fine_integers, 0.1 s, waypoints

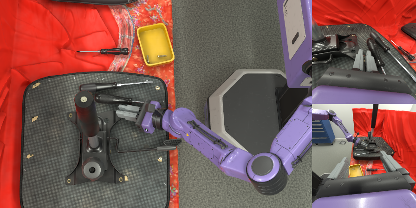R 574 -231 330, 10 96 -26, 98 -4 20, 94. L 643 199 107, 89 -31 -34, -36 -93 -10, 11. Camera 616 759 1609, -5 -36 -93, -100 2 5
57416,-23142,33022,-13632,-15259,-12685,9400,64278,19878,10681,24135,-5469,17196,1121

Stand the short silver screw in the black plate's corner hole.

57391,-23143,33037,-13628,-15259,-12686,9400,64319,19887,10241,24280,-5430,17070,534
